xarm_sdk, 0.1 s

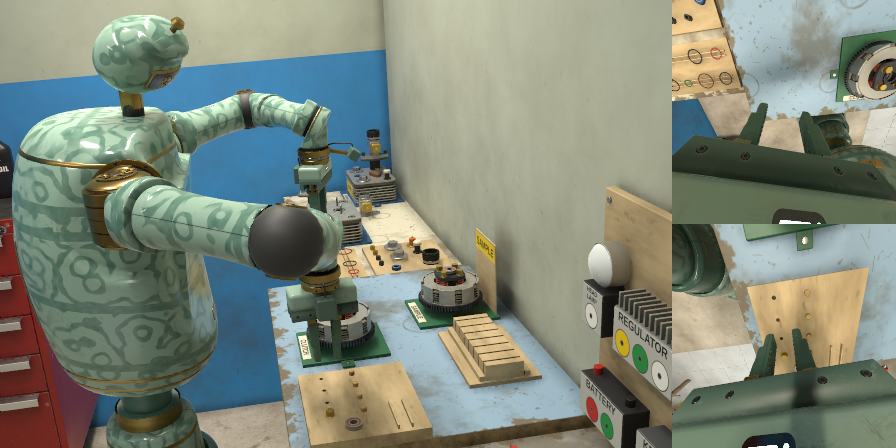R 341 -196 935, 1 0 -100, 100 8 1, 24. L 388 221 1045, 0 0 -100, -34 -94 0, 45. Base. Camera 242 -1300 1519, 11 94 -31, 99 -14 -7
right.set_servo_cartesian([340.9, -195.9, 935.0, 179.6, 0.2, 94.8])
right.set_gripper_position(182)
left.set_servo_cartesian([387.9, 221.1, 1044.7, -180.0, 0.1, -20.1])
left.set_gripper_position(350)
base.move(0.0, 0.0, 0.0)

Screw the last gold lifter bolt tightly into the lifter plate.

right.set_servo_cartesian([335.1, -244.2, 920.5, 179.9, 0.7, 110.8])
left.set_servo_cartesian([388.0, 221.4, 1044.6, -179.9, 0.1, -20.1])
base.move(0.1, 0.1, 0.0)
